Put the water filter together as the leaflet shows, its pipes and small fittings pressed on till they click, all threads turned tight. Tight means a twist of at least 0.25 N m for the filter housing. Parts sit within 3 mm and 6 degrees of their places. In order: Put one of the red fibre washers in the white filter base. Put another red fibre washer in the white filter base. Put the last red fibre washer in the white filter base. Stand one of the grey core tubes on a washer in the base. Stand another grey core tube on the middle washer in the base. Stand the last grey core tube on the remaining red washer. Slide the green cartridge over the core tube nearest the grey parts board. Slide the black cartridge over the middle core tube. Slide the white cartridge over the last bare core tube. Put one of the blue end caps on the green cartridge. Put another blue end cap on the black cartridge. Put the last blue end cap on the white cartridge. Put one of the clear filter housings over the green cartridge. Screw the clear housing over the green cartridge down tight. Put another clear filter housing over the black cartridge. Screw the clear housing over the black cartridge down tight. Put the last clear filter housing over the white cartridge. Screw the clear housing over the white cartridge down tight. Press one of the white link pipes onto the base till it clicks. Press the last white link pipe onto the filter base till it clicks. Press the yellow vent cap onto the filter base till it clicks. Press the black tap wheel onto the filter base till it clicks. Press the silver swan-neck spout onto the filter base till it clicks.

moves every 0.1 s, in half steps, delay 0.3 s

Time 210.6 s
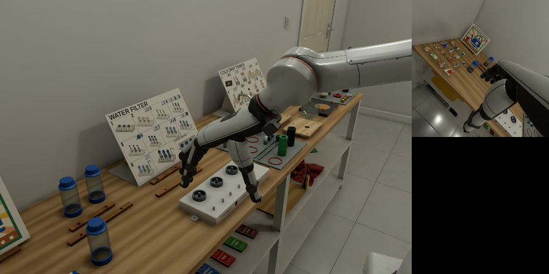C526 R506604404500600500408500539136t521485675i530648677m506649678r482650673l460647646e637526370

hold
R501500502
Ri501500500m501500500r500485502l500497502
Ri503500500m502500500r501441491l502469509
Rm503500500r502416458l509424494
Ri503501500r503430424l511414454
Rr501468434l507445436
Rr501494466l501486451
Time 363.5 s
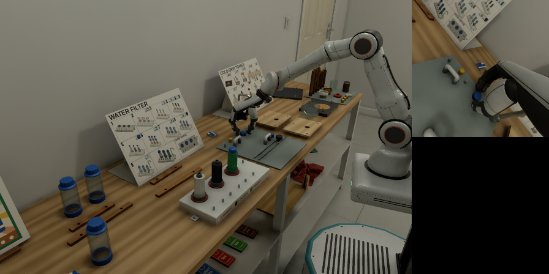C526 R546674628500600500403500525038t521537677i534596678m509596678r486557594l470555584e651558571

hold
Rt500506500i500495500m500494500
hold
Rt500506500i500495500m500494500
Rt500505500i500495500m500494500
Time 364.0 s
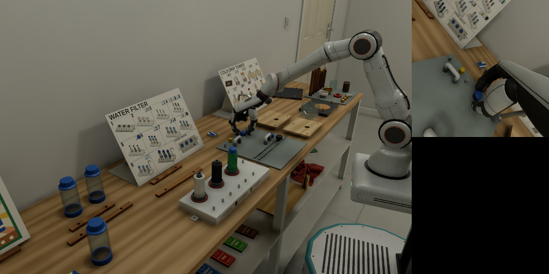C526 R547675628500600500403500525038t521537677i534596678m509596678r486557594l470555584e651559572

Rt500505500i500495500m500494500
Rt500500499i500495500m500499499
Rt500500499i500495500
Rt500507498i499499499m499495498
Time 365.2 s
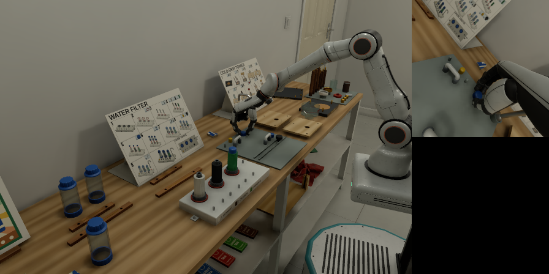C526 R547675628500600500403500525021t522545677i533587678m509588679r486557588l470557579e651559572

R500478497r500501496l500501497
R497458490
R493442475
R485440451500498500500t500513497r499502498l500501498
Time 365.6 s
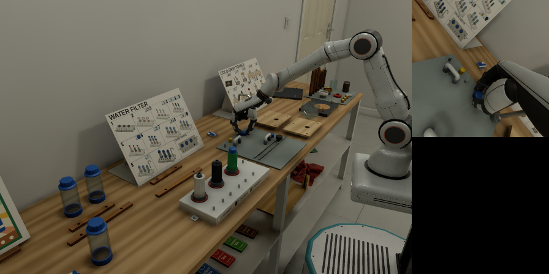C526 R546673628500600500403500525021t522545677i533587678m509588678r486558583l470558575e652558571

R476444423500494500500i499495498m499491496
R470452399499494498500t500515496i499494498
R467458389499494498500t500516495m500490496r500502499
R465462383500492500500
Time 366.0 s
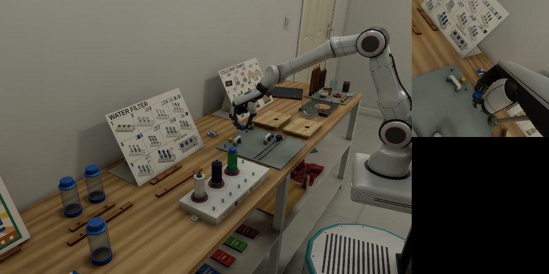C526 R544663620500600500403500524021t522545677i533587678m509588678r486559581l469559573e655555567

R465464383498490501500i499494498
R465464383498490501500m499490496
R463462384497492500500
R464462381497492500500
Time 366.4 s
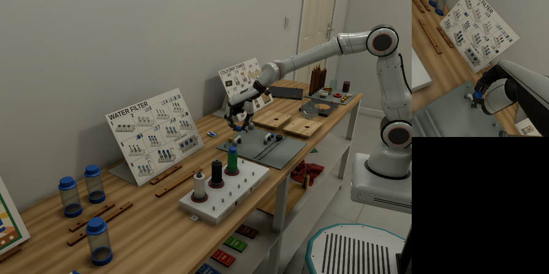C526 R537654595500600501402500519021t522545677i533586678m509587678r486561579l469560572e658552558

R466462384498490501500
R466462384498490501500
R465462383498490501500
R464464381497490500500
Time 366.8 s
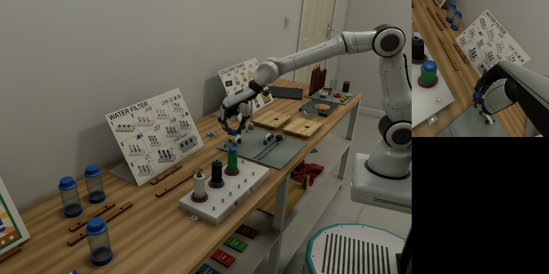C526 R529647570500600501401500512021t521545677i533586678m509587678r486561579l469560572e659551551

R464462381497492500500
R466462384498492501500
R467464389498492501500
R470472396498494501500
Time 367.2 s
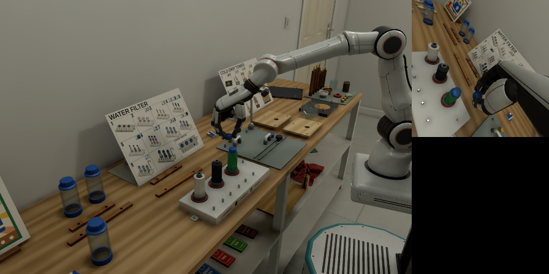C526 R521639544501600501400501505021t521545677i533586678m509587678r486561579l469560572e656552546

R473482407498494501500
R480498422
R487522447
R492536471
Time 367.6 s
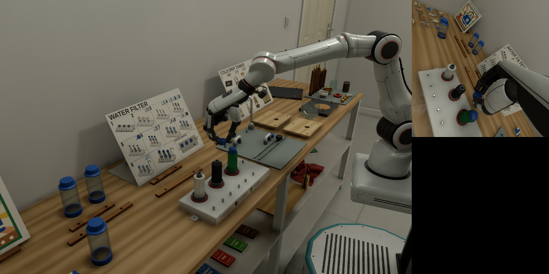C526 R514632520501600501400501501021t521545677i533586678m509587678r486561579l469560572e649555540

R499536488
R502524499
R501508502
R502500503498498501500
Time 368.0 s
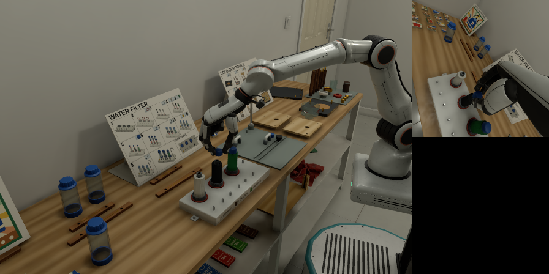C526 R511638509501600501400501500021t521545677i533586678m509587678r486561579l469560572e643558536

hold
hold
hold
hold
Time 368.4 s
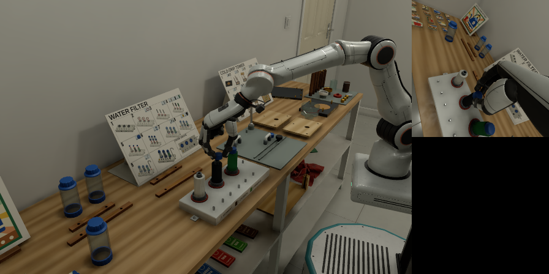C526 R511640509500600500400500499021t521545677i533586678m509587678r486561579l469560572e643558536

hold
R504496502t499515496m500489495
hold
hold
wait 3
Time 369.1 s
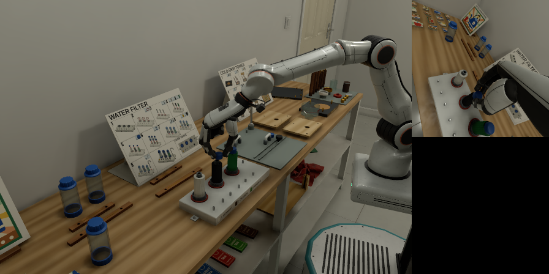C526 R511640509500600500400500499021t521545677i533586677m509587678r486561579l469560572e644558536

hold
R501500502
R501504504
R499506506
R498508504
R498508504
R498506504
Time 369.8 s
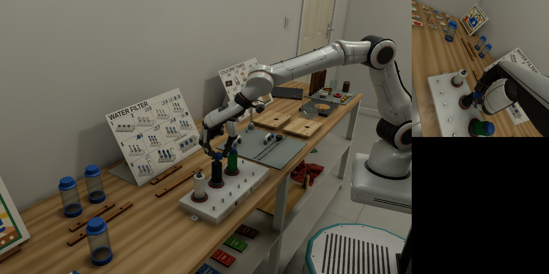C526 R511641510500600500400500499021t521545677i533586677m509587678r486561579l469560572e643558536

R498506504
R500508503
R501508502
R503498500
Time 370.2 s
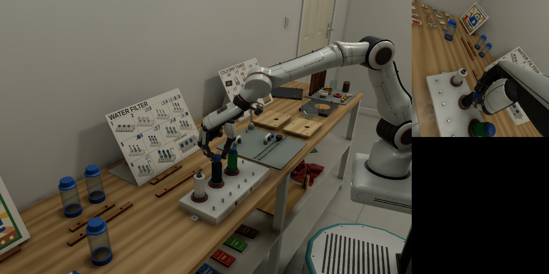C526 R510643510500600500400500499021t521545677i533586677m509587678r486561579l469560572e642559536

hold
R501498502
Rt501516496i500496499
hold
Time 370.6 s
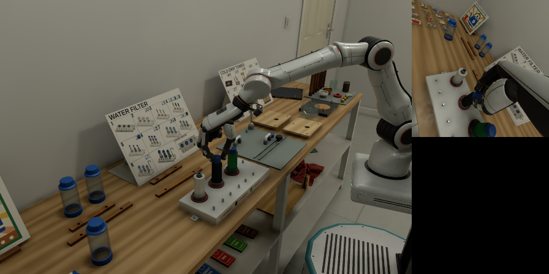C526 R510643510500600500400500499021t521544677i533586677m509587678r486561579l469560572e642559536

hold
R504498502
R504494502
R501490502
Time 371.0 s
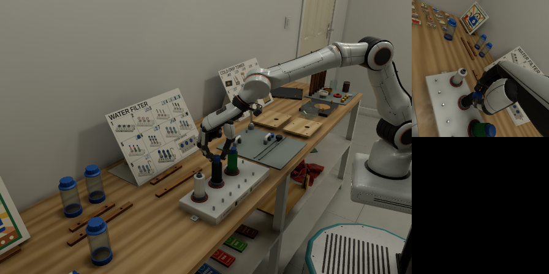C526 R509643511500600500400500499021t521545677i534586677m509587678r486561579l469560572e642559536

R501486502
R503488500
R503492500
hold
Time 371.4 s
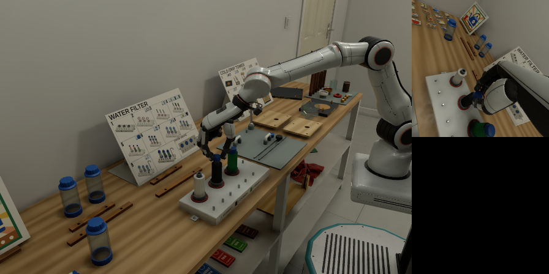C526 R509642511500600500400500499021t521545677i534586677m509587678r486561579l469560572e642559536

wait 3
R503498500
R506502498
R506504498
R504506499
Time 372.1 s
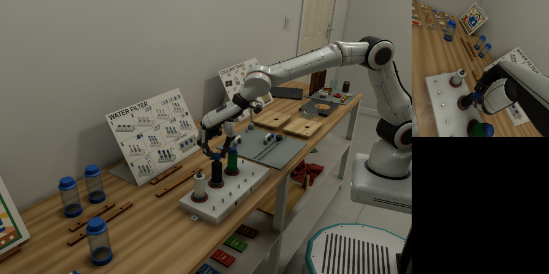C526 R509641511500600500400500499021t521545677i534586677m509587678r486561579l469560572e642559536

R501506502
R501508502
R501506502
R503506500
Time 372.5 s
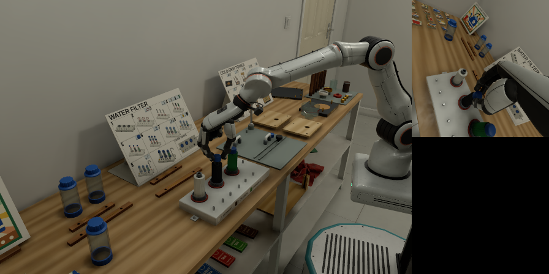C526 R510643510500600500400500499021t521545677i534586677m509587678r486561579l469560572e642559536

R503508500
R503508500
R504504502
R504500502
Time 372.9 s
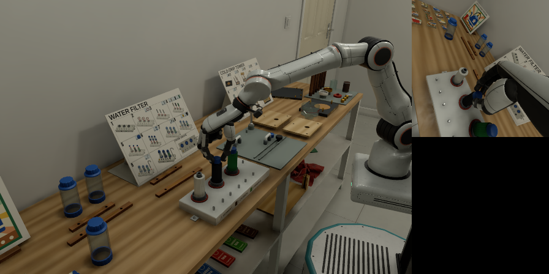C526 R510645510500600500400500499021t521545677i534586677m509587678r486561579l469560572e642559536

hold
hold
Rt500508498i499498500m500494498
Rt499500500i500499500m500499500
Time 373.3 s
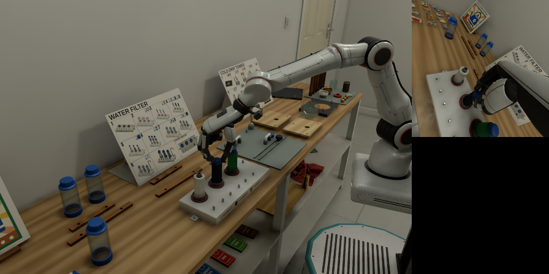C526 R510646510500600500400500499021t521545677i534586677m509587678r486561579l469560572e642559536

Rt500499500i500501500m500501500
Rt500499500i500502500m500502500
Rt500499500i500503500m500502500
Rt500498500i500503500m500503500
Rt500494500i500506500m500506500r500497504l501498505
Rt500495500r500496505l500498504
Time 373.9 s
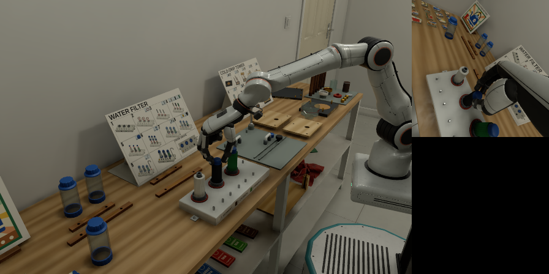C526 R510646510500600500400500499025t521542677i534588678m509589678r486561579l469560572e641559536

Rt500497499r500497509l501497508
Ri500502500r500499505l500499505
Rr500500504l501500505
Rr500500503l501500502
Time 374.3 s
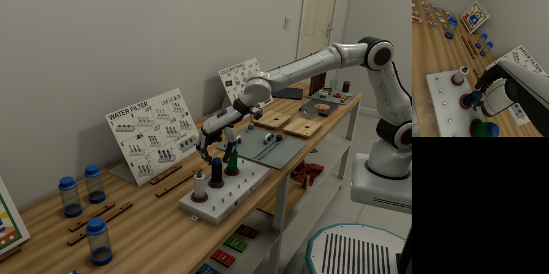C526 R510646510500600500400500499036t521537677i534594678m509595678r486558584l469558576e641559536

Rl501500502
Rr500500503l500500502
Rr500500503l500500502
Rr500500503l500499502
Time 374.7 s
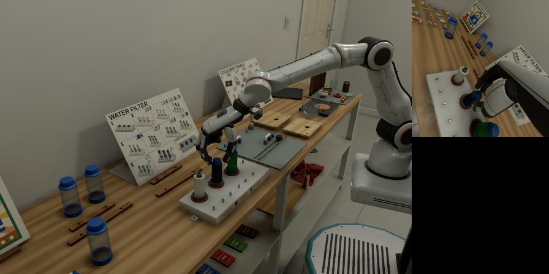C526 R510646510500600500400500499037t521537676i534595678m509595678r486557590l470557582e641559536

Rl501499501
R503484500i500501500m500501499
R501460502
R510438513m500501500
R523428533
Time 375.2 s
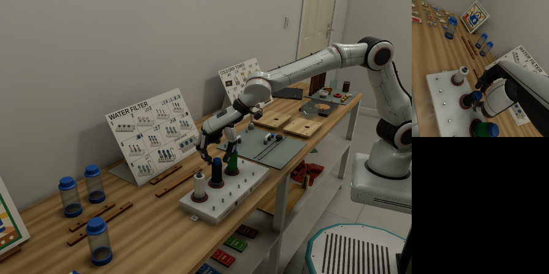C526 R510646510500600500400500499037t521537676i534595678m509595678r486557594l469556584e641559536

R541442559
R559476589
R569508606
R573522611
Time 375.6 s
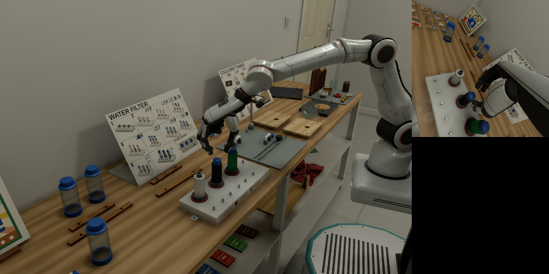C526 R512635513500600500400500499038t521537676i534596678m509596678r486557594l470556584e646557538

R573528608
R573530611502502499500
R572530609
R573530608
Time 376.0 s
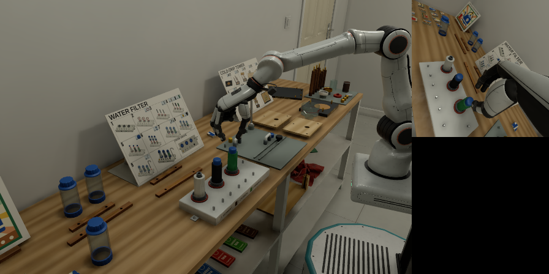C526 R525634534499600500400499498038t521537676i534596678m509596678r486557594l470556584e660551544

R572530609
R573532611
R572530609
R573530608
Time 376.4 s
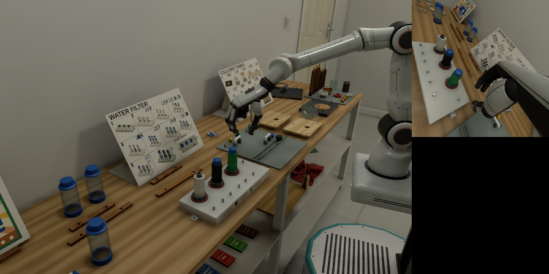C526 R540641558499600500400499499038t521537676i534596678m509596678r486557594l470556584e671548547

R574532609502502496500
R574534609
R572532609
R570532607
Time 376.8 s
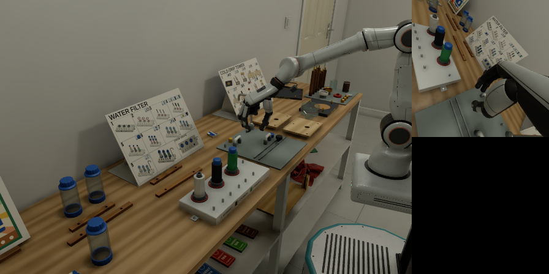C526 R555648582498600499400498499038t521537676i534596678m509596678r486557594l470556584e677547549

R566530598
R560528588
R548532572
R534540554
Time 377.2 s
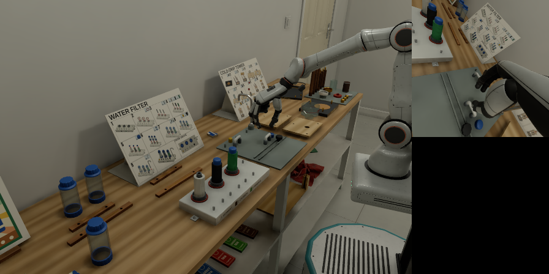C526 R570655606499600500400499499038t521537676i534596678m509596678r486557594l470556584e677548553

R523544533
R511538514
R504526502
R500512497
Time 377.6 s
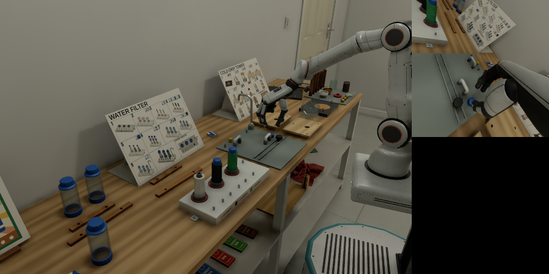C526 R581662622499600499400499499038t521537676i534596678m509596678r486557594l470556584e673549560

hold
hold
hold
hold
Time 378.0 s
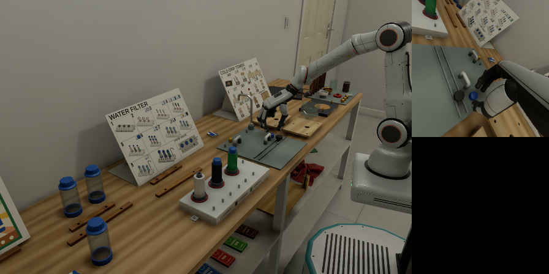C526 R582669624500600500400500500038t521537676i534596678m509596678r486557594l470556584e671550563

hold
hold
R500500497
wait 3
R498514497
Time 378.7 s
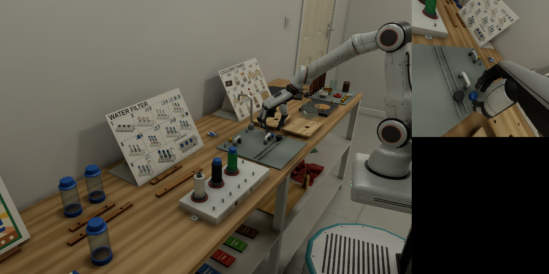C526 R582669623500600500400500500038t521537676i534596678m509596678r486557594l470556584e671550563

R496528495
R498532497
R499524498
R502512499
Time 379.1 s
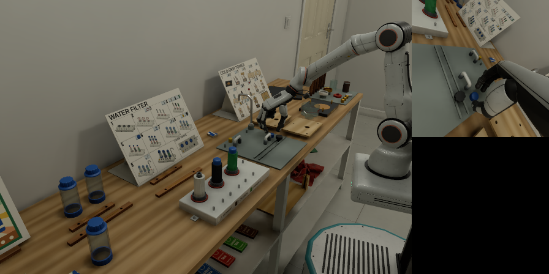C526 R581671623500600500400500500038t521537676i534596678m509596678r486557594l470556584e671550563

hold
hold
hold
Rt500502500i500497500m500497500
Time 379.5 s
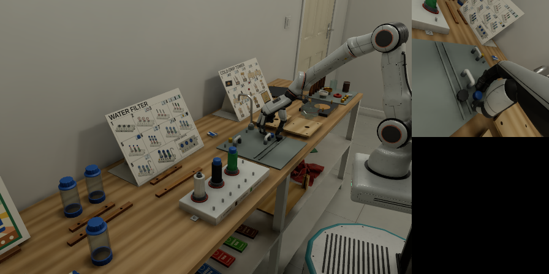C526 R581675623500600500400500500038t521537676i534596678m509596678r486557594l470556584e669551565

Rt500504500i500495500m500495500
Rm500495500
Rt500503500i500495500m500495500
Rt500503500i500495500m500495500
Ri500495500m500495500
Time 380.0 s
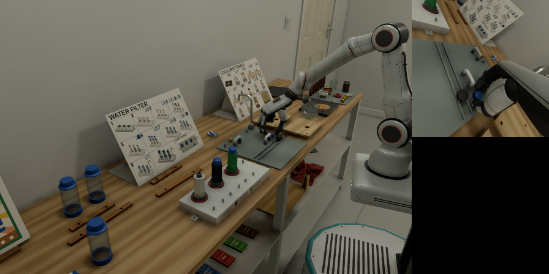C526 R581675623500600500400500500032t521540676i534592678m509593678r486557594l470556584e669551565

Rt500503500i499495500m500495500
Rt500498500i499495500m500500499
Rt500501500i500499500m500499499
Rt501507499i500498499m499497499r500500498l500500499
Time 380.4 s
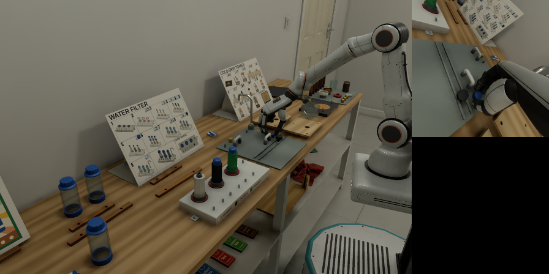C526 R581675623500600500400500500024t521542676i534587678m509588678r486557594l470556584e669551565

Rt501513497i499497498m499494498r500500496l501500496
Rt501510498m500495499r500500496
Rt500510498i499496499m500494498r500500496l501501496
Rr500500496l501501496
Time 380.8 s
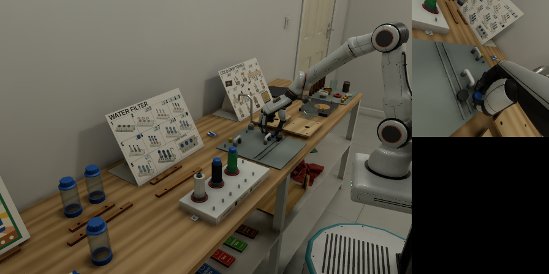C526 R581675623500600500400500500022t522543677i534585678m509587678r486557592l470556583e669551565

Rr500500496
Rt500510497r500501496l500501497
Ri499495498r500501496l500501497
R500498500t500511497r500501496l500501497
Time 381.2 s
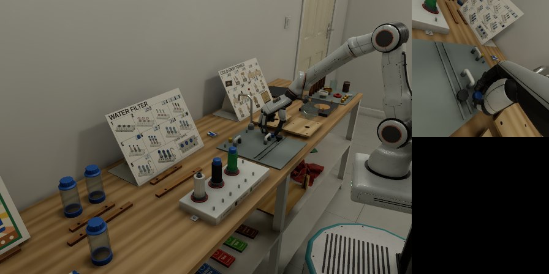C526 R581675623500600500400500500021t522543677i534585678m509586678r486557587l470557578e669551565

R500484500r499501496l500501497
R500468497m500494497
R497446492t500512497m500493497r499502498l500501498
R491430485l500501499
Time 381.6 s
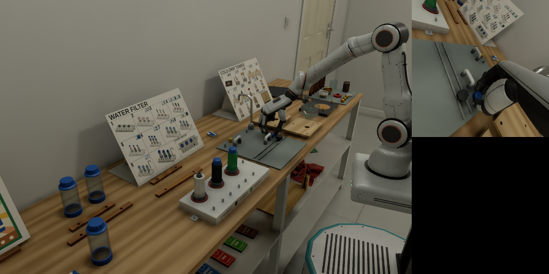C526 R581675623500600500400500500021t521543676i533585678m509586678r486558583l470558575e669551565

R479418466t500513496r500502499
R466414446t500514496i499494498r500502499
R451424427
R440438410m499492497
